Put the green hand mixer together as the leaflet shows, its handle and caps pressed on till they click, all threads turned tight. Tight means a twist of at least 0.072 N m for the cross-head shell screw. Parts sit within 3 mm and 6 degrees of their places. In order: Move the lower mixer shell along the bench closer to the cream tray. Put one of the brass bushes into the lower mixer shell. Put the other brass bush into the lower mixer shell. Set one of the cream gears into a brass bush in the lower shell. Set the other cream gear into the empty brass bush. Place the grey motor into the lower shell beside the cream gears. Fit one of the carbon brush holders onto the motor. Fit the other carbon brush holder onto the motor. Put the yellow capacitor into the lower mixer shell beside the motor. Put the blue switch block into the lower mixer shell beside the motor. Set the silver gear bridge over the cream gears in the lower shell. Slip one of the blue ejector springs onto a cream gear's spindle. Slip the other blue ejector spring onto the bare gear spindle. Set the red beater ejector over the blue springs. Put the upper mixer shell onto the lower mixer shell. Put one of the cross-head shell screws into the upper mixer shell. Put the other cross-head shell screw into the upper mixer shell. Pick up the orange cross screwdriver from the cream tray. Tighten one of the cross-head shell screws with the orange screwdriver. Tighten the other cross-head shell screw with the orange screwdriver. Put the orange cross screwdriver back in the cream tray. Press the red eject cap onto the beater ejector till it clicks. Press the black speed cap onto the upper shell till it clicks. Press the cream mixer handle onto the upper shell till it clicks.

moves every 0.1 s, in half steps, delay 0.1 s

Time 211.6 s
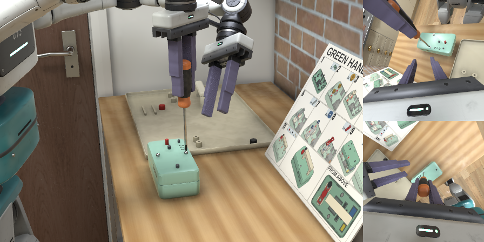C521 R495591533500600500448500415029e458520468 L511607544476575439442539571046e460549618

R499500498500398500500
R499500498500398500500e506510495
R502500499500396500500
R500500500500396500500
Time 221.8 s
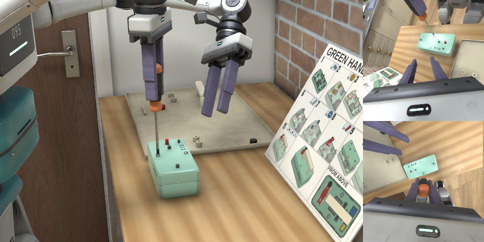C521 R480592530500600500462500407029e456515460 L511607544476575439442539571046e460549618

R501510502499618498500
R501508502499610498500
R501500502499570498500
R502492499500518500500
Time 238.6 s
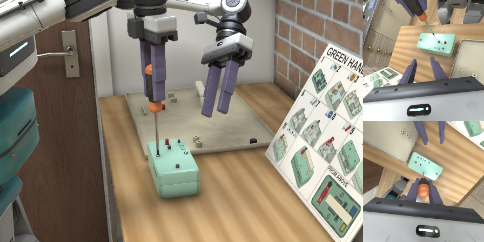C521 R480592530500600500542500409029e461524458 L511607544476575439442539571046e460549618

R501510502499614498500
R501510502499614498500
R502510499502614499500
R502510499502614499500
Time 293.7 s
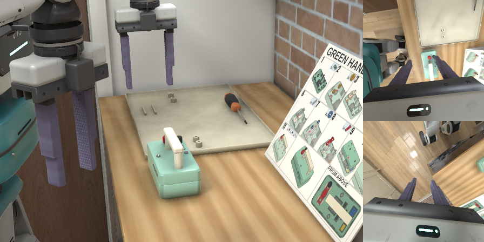C521 R457586427500600500557500582049e403536379 L476593554500600500598500522080e451532625

L500502500500500500500
hold
L500500500
hold
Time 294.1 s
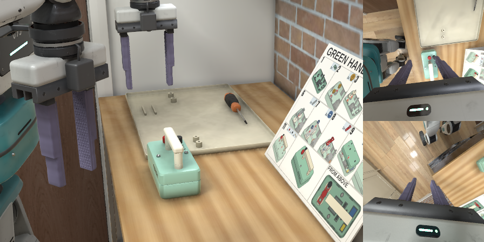C521 R457586427500600500557500582049e403536379 L476593554500600500598500522080e451532625

hold
hold
hold
hold
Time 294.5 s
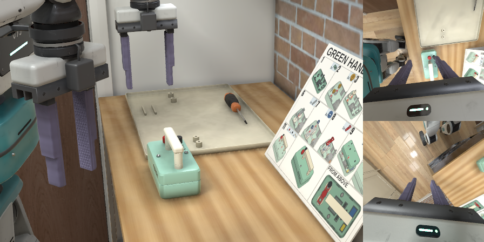C521 R457586427500600500557501582049e403536379 L476593554500600500598500522080e451532625

hold
hold
hold
hold
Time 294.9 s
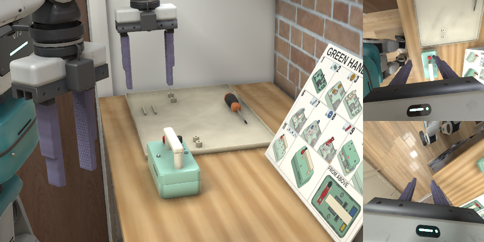C521 R457586427500600500557501582049e403536379 L476593554500600500598500522080e451532625

done
